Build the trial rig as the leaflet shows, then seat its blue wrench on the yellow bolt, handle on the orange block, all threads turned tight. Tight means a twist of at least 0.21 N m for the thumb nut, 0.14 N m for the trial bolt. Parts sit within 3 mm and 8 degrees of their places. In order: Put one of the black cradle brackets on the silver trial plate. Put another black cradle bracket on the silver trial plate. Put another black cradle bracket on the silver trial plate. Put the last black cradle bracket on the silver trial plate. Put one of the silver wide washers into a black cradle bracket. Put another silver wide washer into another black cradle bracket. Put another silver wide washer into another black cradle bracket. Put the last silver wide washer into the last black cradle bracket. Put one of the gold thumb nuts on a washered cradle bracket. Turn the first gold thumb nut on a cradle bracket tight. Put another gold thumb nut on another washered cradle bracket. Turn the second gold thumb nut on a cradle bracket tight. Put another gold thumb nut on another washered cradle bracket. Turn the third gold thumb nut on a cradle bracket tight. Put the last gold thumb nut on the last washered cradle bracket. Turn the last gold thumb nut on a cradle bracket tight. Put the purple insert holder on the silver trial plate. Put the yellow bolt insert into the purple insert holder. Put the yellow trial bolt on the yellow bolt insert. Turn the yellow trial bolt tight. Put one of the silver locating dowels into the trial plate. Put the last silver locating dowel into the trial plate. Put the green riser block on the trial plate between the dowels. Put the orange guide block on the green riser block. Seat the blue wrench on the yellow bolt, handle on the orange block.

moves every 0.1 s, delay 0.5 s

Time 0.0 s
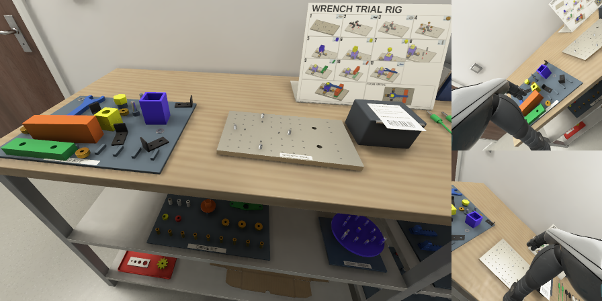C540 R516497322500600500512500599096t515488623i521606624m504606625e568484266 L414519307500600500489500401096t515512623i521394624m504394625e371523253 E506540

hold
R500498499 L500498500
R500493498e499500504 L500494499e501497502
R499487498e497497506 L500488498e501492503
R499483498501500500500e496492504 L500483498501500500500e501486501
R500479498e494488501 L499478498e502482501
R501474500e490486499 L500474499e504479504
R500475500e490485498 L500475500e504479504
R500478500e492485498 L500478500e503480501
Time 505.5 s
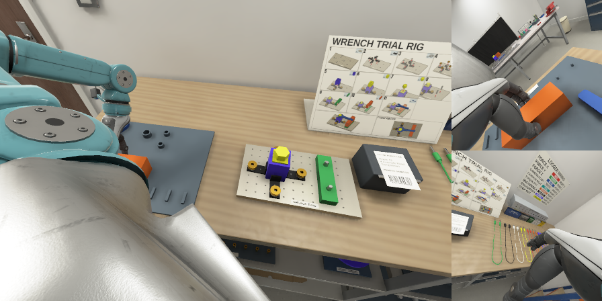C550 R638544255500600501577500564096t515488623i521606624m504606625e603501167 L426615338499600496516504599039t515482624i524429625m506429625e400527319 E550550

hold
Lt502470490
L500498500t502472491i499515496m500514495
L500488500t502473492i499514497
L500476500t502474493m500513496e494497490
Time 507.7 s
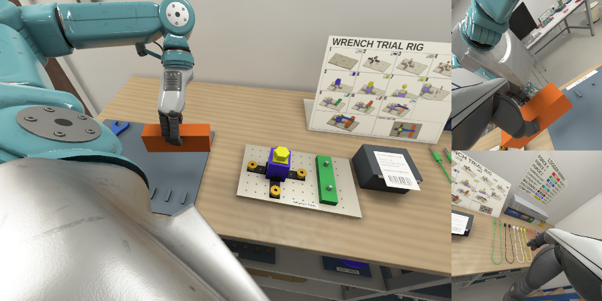C550 R638544255500600501577500564096t515488623i521606624m504606625e603501167 L480584334499600497494503600034t515479624i524430625m507429625e419538339 E550550

L567500495500473499500
L567500496500471498500
L567500496500469498500
L567500495500468499500t502478495m500511497
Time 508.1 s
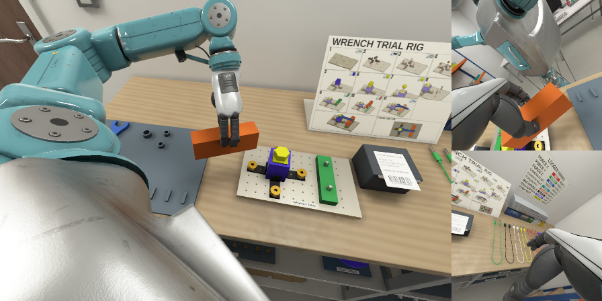C550 R638544255500600501577500564096t515488623i521606624m504606625e603501167 L508584333500600496467503594034t515478624i524429625m506429625e437550347 E550550

L567501495500467499500
L565507495501467499500
L559516495501469498500
L541530497501478498500t502480495i498510498m499510497
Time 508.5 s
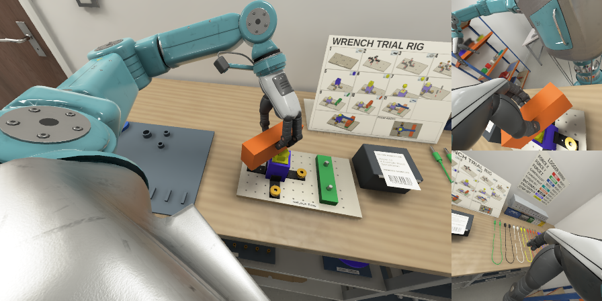C550 R638544255500600501577500564096t515488623i521606624m504606625e603501167 L535584331501600497433503574034t515478624i524429626m506429625e454554350 E550550

L522541498500488499500
L509537499m500509497
L503526499m500509497e498509497
L500514500
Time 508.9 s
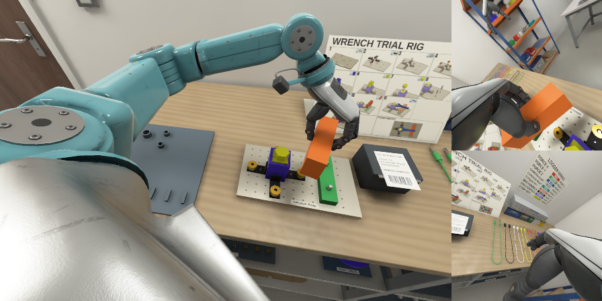C550 R638544255500600501577500564096t515488623i521606624m504606625e603501167 L562586329502600498407503536034t515479624i524429626m507429625e473556349 E550550

L500505500
hold
hold
hold
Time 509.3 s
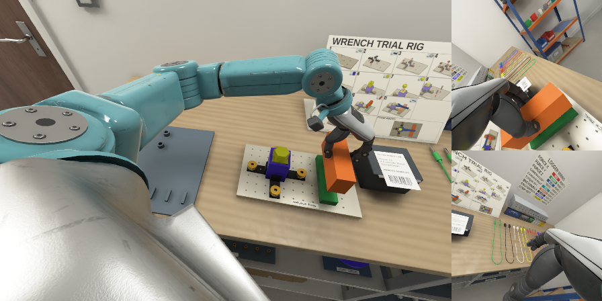C550 R638544255500600501577500564096t515488623i521606624m504606625e603501167 L571600328503600498402503520035t515479624i523429626m506429625e476562347 E550550

L500503500
L500507500500499499500
L500509500
L500507500
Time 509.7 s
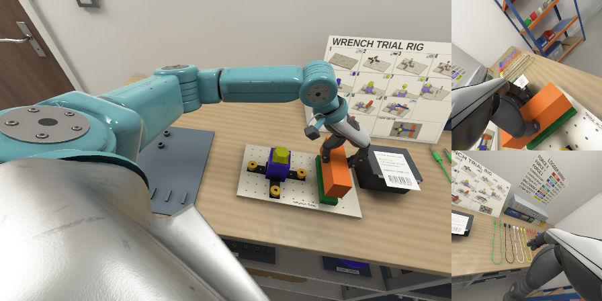C550 R638544255500600501577500564096t515488623i521606624m504606625e603501167 L571603328503600498402504520035t515479624i523429626m506429625e476563347 E550550

L501504500
hold
hold
hold
L499502500
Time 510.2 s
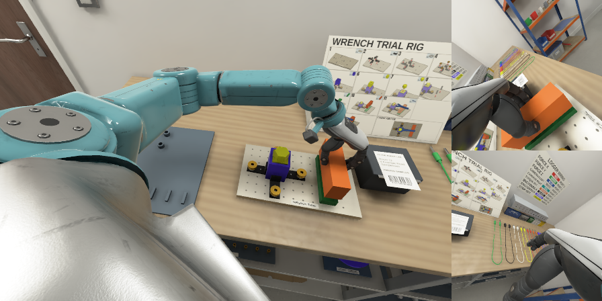C550 R638544255500600501577500564096t515488623i521606624m504606625e603501167 L571605328504600498402505520035t515479624i523429626m506429625e475564346 E550550

L500505500
L500506500
L500504500
L500502500
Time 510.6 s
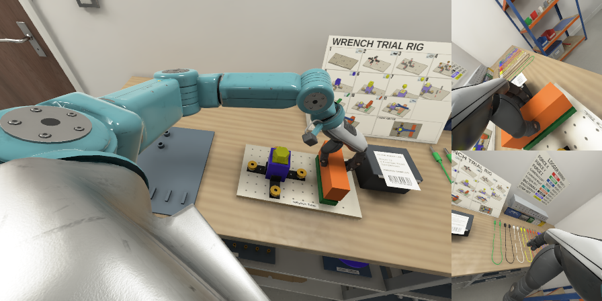C550 R638544255500600501577500564096t515488623i521606624m504606625e603501167 L572606328504600498402505520035t515479624i523429626m506429625e475565346 E550550

hold
hold
Lt501490498i500505499m500505499
Lt500501500i500501500m500501500
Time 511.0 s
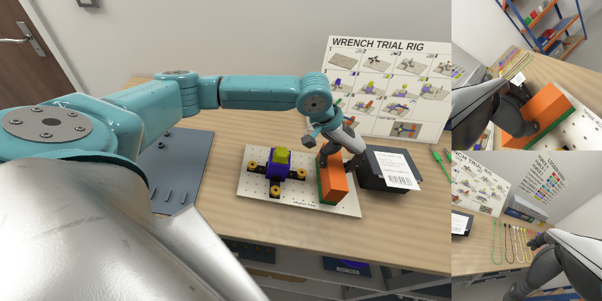C550 R638544255500600501577500564096t515488623i521606624m504606625e603501167 L572608328504600498402505520035t515479624i523429626m506429625e475566346 E550550

Li500499500m500499500
Lt500501500i500498500m500498500
Lt500501500i500497500m500497500
Lt500502500i500497500m500497500
Lt500507500i500493500m500494500
Lt500505500
Lt500503500i500496500
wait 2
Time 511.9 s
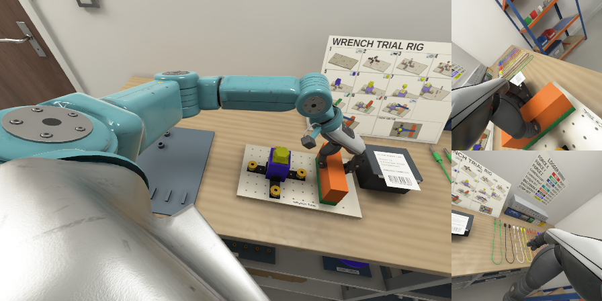C550 R638544255500600501577500564096t515488623i521606624m504606625e603501167 L572608328504600498402505520041t515482625i524426626m506426626e475566346 E550550

Lt501499500
L500499500
hold
L500499500
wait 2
L500487500
